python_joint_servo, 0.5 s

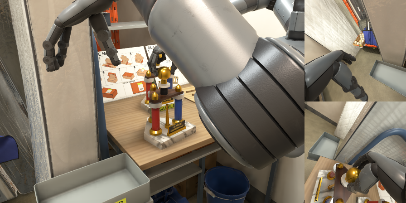R joints 119 63 -98 124 102 -39 26, 490 40 270, 1 0 -100, 52 86 0, 48, tips 17 14 124, 26 79 124, 6 79 124, -14 42 56. L joints 100 147 -60 123 -83 100 -132, 290 441 408, 0 -1 -100, -64 -77 1, 96, tips 17 13 122, 29 -106 123, 6 -107 125, -18 -107 121. Torso joints 603. Base. Camera -162 645 509, 71 -59 -38, -65 -76 -3
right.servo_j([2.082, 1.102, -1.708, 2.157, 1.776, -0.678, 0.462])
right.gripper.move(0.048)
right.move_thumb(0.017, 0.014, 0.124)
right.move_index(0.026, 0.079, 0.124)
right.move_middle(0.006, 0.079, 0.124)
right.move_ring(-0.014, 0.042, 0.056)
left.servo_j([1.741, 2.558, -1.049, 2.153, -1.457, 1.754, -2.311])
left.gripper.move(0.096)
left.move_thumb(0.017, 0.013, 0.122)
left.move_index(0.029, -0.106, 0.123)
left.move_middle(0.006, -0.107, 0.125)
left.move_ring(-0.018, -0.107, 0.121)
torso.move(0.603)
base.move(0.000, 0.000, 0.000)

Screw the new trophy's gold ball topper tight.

right.servo_j([2.298, 0.913, -1.846, 2.218, 1.441, -1.066, 1.724])
right.gripper.move(0.033)
right.move_thumb(0.017, 0.022, 0.123)
right.move_index(0.026, 0.074, 0.124)
right.move_middle(0.006, 0.075, 0.124)
right.move_ring(-0.013, 0.043, 0.056)
left.servo_j([1.740, 2.554, -1.046, 2.151, -1.457, 1.756, -2.309])
base.move(0.000, 0.000, -0.001)
